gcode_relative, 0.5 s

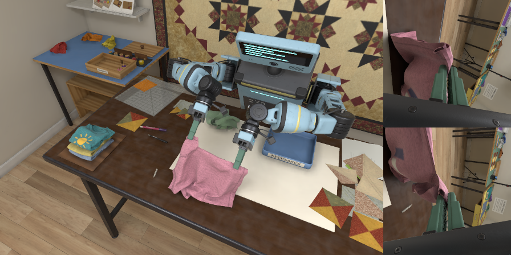R 678 -167 241, 80 0 -60, 58 26 77, 5. L 683 24 181, 78 -1 -62, 62 -3 78, 4. Base. Camera 1265 152 900, -65 -35 -68, -46 89 -1

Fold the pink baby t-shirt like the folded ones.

T1 G91 G1 X-41.6 Y20.1 Z-27.3 A-2.4 B6.5 C1.9 S6.6
T2 G91 G1 X-32.2 Y20.7 Z-24.0 A0.1 B6.7 C-0.1 S6.4
